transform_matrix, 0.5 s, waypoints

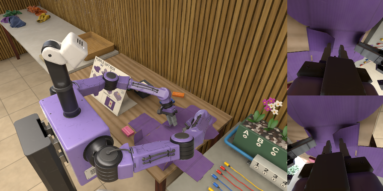R 626 -123 48, -4 42 -91, 9 -90 -42, 28. L 616 -11 47, 4 -42 -91, 9 -90 42, 28. Base. Camera -69 -674 1043, 45 64 -63, 80 -59 -3
right matrix: 0.995 0.088 -0.043 0.626 0.098 -0.901 0.422 -0.123 -0.002 -0.424 -0.906 0.048; gripper: 0.028
left matrix: 0.995 0.093 0.036 0.616 0.099 -0.903 -0.419 -0.011 -0.007 0.420 -0.907 0.047; gripper: 0.028
base: 0.000 0.000 0.000

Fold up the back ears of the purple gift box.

right matrix: 0.995 0.090 -0.038 0.627 0.097 -0.918 0.384 -0.125 0.000 -0.386 -0.923 0.052
left matrix: 0.995 0.092 0.038 0.615 0.100 -0.919 -0.382 -0.009 0.000 0.384 -0.924 0.051
